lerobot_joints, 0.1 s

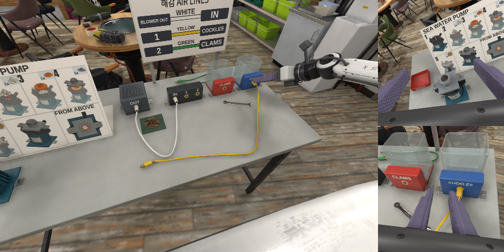R joints 84 70 -105 67 -40 27 -38, 643 -503 103, 74 26 -62, 14 -96 -23, 31. L joints -27 58 83 139 -100 91 3, 361 470 366, 85 11 -51, -4 -96 -27, 128. Torso joints 377. Base. Head -17 50. Camera 143 -22 521, 61 -18 -77, -29 -96 0
{"right_j1.pos": 84.0, "right_j2.pos": 70.4, "right_j3.pos": -105.3, "right_j4.pos": 66.6, "right_j5.pos": -39.7, "right_j6.pos": 27.4, "right_j7.pos": -38.2, "right_grip.pos": 24, "left_j1.pos": -26.9, "left_j2.pos": 58.4, "left_j3.pos": 82.9, "left_j4.pos": 139.5, "left_j5.pos": -100.2, "left_j6.pos": 91.0, "left_j7.pos": 3.2, "left_grip.pos": 100, "t1.pos": 377.2, "forward.pos": 0.0, "left.pos": 0.0, "turn_left.pos": 0.0, "pan.pos": -16.7, "tilt.pos": 50.4}

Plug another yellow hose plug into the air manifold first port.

{"right_j1.pos": 88.1, "right_j2.pos": 73.5, "right_j3.pos": -105.7, "right_j4.pos": 76.1, "right_j5.pos": -45.6, "right_j6.pos": 31.0, "right_j7.pos": -37.5, "right_grip.pos": 24, "left_j1.pos": -26.9, "left_j2.pos": 58.4, "left_j3.pos": 82.9, "left_j4.pos": 139.4, "left_j5.pos": -100.2, "left_j6.pos": 91.0, "left_j7.pos": 3.2, "left_grip.pos": 100, "t1.pos": 377.2, "forward.pos": 0.0, "left.pos": 0.0, "turn_left.pos": 0.0, "pan.pos": -16.7, "tilt.pos": 50.4}
